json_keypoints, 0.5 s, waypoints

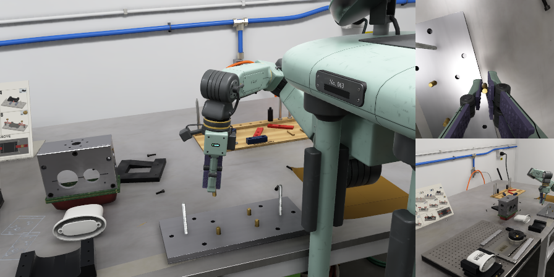R 329 308 89, 4 13 -99, 97 -26 1, 9. Base. Camera -477 496 516, 91 -21 -35, -25 -97 -6
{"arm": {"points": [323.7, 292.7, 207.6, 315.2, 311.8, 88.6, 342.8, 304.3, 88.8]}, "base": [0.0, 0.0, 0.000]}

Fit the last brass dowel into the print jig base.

{"arm": {"points": [270.5, 312.9, 182.1, 265.3, 331.4, 63.2, 284.6, 326.2, 63.2]}}
